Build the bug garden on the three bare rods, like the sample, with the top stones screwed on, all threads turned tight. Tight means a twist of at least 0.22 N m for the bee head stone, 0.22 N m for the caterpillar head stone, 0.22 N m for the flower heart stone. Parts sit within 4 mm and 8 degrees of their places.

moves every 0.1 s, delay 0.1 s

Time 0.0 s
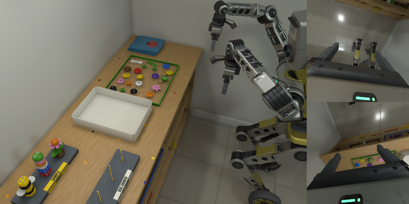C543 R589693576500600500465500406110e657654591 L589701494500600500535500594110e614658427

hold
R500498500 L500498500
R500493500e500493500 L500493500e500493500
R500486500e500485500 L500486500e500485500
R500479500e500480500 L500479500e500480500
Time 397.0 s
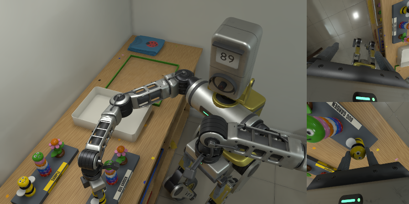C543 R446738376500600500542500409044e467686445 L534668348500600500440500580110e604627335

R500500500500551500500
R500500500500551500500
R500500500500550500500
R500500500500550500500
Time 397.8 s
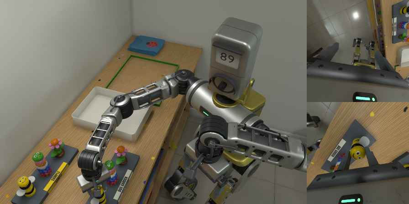C543 R446738376500600500412500453044e468687444 L534668348500600500440500580110e604627335

R500500501500550500500
R501500501500550500500
R501500501500551500500
R501500502500551500500
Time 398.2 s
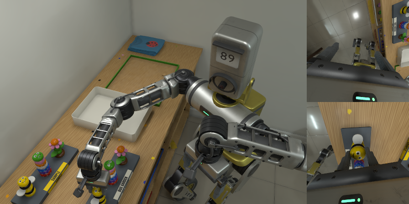C543 R446738376500600500404500527044e468689444 L534668348500600500440500580110e604627334

R501500502500550500500
R501500502500550500500
R502500501500551499500
R502500501500551499500
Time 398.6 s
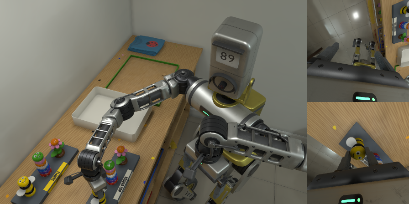C543 R446738376499600500449500586044e468690444 L534668348500600500440500580110e604627334

R502500501500551499500
R502500501500549499500e502507499
R502500501500540499500
R501500501500530499500
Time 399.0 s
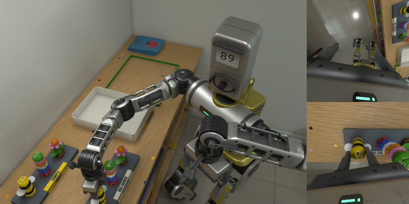C543 R446738376500600500521500598044e469692444 L534668348500600500440500580110e604627334

R499500502500519500500
hold
hold
hold
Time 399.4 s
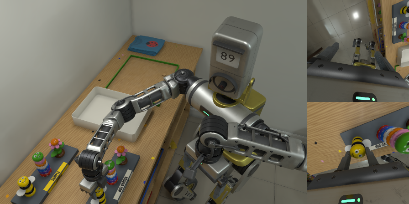C543 R447738375500600499546501589044e469693444 L534668348500600500440500580110e604627334

R498500503501502500510
R498500503501502500509
hold
hold
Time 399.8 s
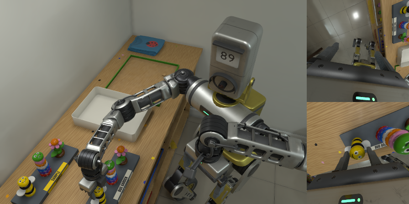C543 R446738376500600500548500588053e469693444 L534668349500600500440500580110e604627334

hold
hold
R500495500500500500512
R500488500
R500477499
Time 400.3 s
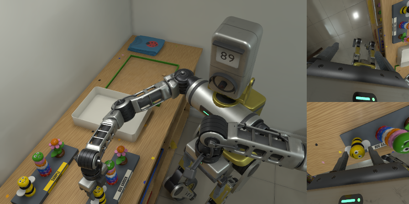C543 R446736376500600500548500588065e469692444 L534668348500600500440500580110e604627334

R501468501
R507464507
R512465514500500500540e491483515
R517474520500500500540e488481526
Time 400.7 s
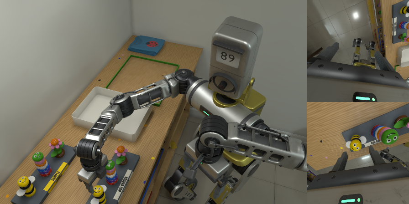C543 R448723378500600500548500588080e468687444 L534668348500600500440500580110e604627334

R520484524500500500515e488485530
R517492519e492491522
R511497512e495493513
R505499505
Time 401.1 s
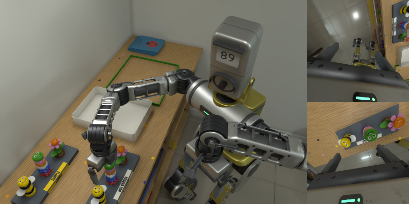C543 R455716386499600499548501588110e463680455 L534668349500600500440500580110e604627334

hold
hold
hold
R500500500
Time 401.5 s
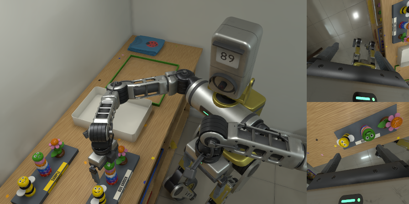C543 R456716387500600500548500588110e463679457 L534668348500600500440500580110e604627334

hold
hold
hold
hold
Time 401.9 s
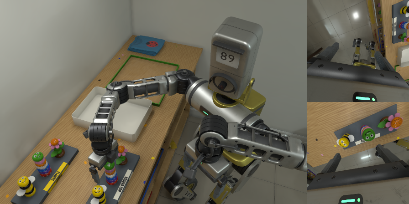C543 R456716387500600500548500588110e463679457 L534668348500600500440500580110e604627334

done
